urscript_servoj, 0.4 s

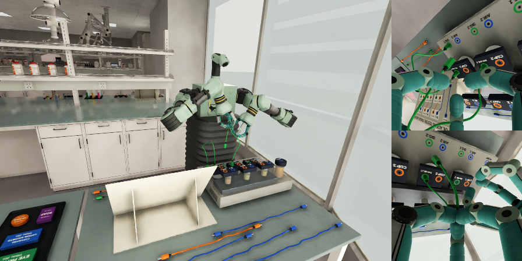R joints 77 33 -47 130 -126 125 150, 377 -72 337, 7 42 -91, 15 89 42, 0, tips 0 -7 134, 5 4 133, -6 4 134. L joints 70 28 -60 130 -124 101 150, 357 -13 268, -4 -55 -84, 7 83 -55, 23, tips 0 19 133, 16 -9 132, -17 -10 132. Torso joints 419. Base. Camera 1248 -634 658, -87 36 -33, 37 93 4
servoj([1.3378, 0.5783, -0.8210, 2.2711, -2.1968, 2.1736, 2.6254]) # right
rq_move(255) # right
set_thumb([0.000, -0.007, 0.134]) # right
set_index([0.005, 0.004, 0.133]) # right
set_middle([-0.006, 0.004, 0.134]) # right
servoj([1.2203, 0.4910, -1.0423, 2.2622, -2.1592, 1.7580, 2.6218]) # left
rq_move(214) # left
set_thumb([0.000, 0.019, 0.133]) # left
set_index([0.016, -0.009, 0.132]) # left
set_middle([-0.017, -0.010, 0.132]) # left
set_torso([0.419])
set_base([0.000, 0.000, 0.0000])

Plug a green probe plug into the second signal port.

servoj([1.3461, 0.5622, -0.8225, 2.2684, -2.1989, 2.1771, 2.6378]) # right
rq_move(225) # right
set_thumb([0.000, 0.012, 0.118]) # right
set_index([-0.015, -0.009, 0.111]) # right
set_middle([0.017, -0.009, 0.110]) # right
servoj([1.2210, 0.4904, -1.0429, 2.2612, -2.1586, 1.7589, 2.6211]) # left
rq_move(215) # left
set_base([0.000, 0.000, 0.0002])
